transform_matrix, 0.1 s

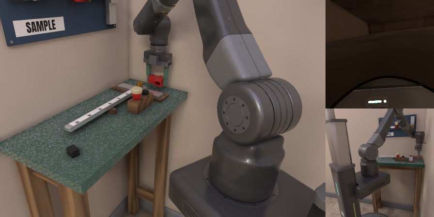R 625 -129 892, 0 0 -100, -89 -46 0, 68. Base. Camera -177 396 1241, 73 -51 -45, -55 -83 5
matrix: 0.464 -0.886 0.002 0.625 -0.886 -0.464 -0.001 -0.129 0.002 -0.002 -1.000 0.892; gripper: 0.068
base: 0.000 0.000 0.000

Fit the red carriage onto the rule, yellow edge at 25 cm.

matrix: 0.465 -0.885 0.002 0.614 -0.885 -0.465 -0.002 -0.103 0.002 -0.001 -1.000 0.928; gripper: 0.057
